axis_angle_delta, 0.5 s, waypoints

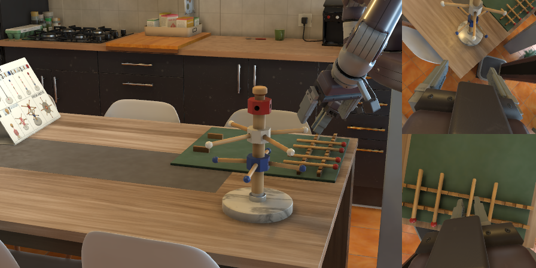R 111 -516 844, 47 -19 -86, -26 -96 7, 26. L 452 179 1099, 5 -62 -79, -100 -8 0, 94. Base. Camera 1072 1366 1445, -26 -92 -29, -96 27 -1

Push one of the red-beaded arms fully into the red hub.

right position: -6.9 -4.3 -3.0; rotation: 0.28 0.15 -0.95 20.8
left position: 0.0 0.0 0.0
base: 0.0 0.0 0.0
